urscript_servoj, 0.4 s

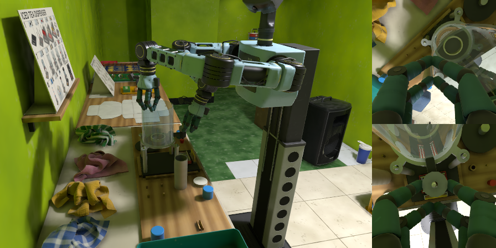R joints 93 16 -108 122 -116 84 30, 368 -12 969, 36 -6 -93, -17 -99 0, 29, tips 19 -21 130, 19 24 131, -19 6 126, -19 -7 126. L joints 97 12 -89 67 -85 95 -76, 540 32 1099, 0 1 -100, -66 -75 -1, 0, tips 18 2 131, 19 -7 132, -19 -7 131, -19 5 131. Torso joints 768. Base. Camera 640 1082 1484, -21 -89 -40, -97 23 2
servoj([1.6265, 0.2781, -1.8851, 2.1272, -2.0237, 1.4703, 0.5215]) # right
rq_move(189) # right
set_thumb([0.019, -0.021, 0.130]) # right
set_index([0.019, 0.024, 0.131]) # right
set_middle([-0.019, 0.006, 0.126]) # right
set_ring([-0.019, -0.007, 0.126]) # right
servoj([1.6983, 0.2035, -1.5552, 1.1650, -1.4806, 1.6606, -1.3219]) # left
rq_move(255) # left
set_thumb([0.018, 0.002, 0.131]) # left
set_index([0.019, -0.007, 0.132]) # left
set_middle([-0.019, -0.007, 0.131]) # left
set_ring([-0.019, 0.005, 0.131]) # left
set_torso([0.768])
set_base([0.000, 0.000, 0.0000])

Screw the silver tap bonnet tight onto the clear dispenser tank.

servoj([1.5064, 0.0673, -1.7651, 1.7651, -1.8248, 1.7440, 1.1747]) # right
rq_move(222) # right
set_thumb([0.019, -0.006, 0.125]) # right
set_index([0.019, -0.001, 0.122]) # right
set_middle([-0.019, 0.000, 0.124]) # right
set_ring([-0.019, -0.001, 0.123]) # right
servoj([1.6964, 0.2030, -1.5564, 1.1645, -1.4809, 1.6599, -1.3213]) # left
set_thumb([0.018, -0.003, 0.129]) # left
set_index([0.019, 0.003, 0.127]) # left
set_middle([-0.019, 0.000, 0.128]) # left
set_ring([-0.019, -0.002, 0.128]) # left
set_base([0.000, 0.000, 0.0001])
